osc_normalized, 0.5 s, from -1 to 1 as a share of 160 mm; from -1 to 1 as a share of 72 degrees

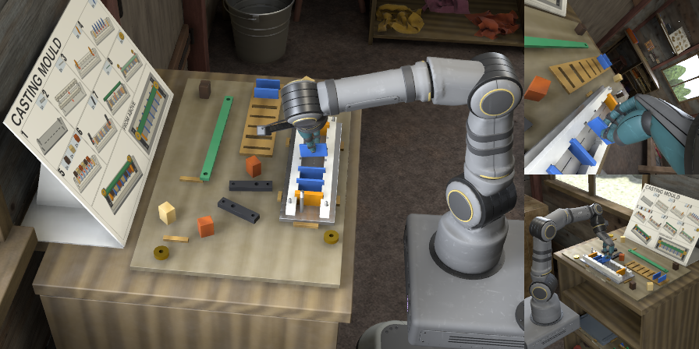R 380 -54 85, -16 -1 -99, -2 -100 1, 0, tips 12 34 104, 20 47 105, 5 47 105. Base. Camera 360 1114 1112, 7 -72 -69, -100 -9 -1

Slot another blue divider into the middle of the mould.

[0.008, 0.004, -0.023, -0.010, 0.005, 0.014, 1.00, 0.000, 0.000, 0.000, 0.000, 0.000, 0.000, 0.000, 0.000, 0.000, 0.000, 0.000, 0.000]
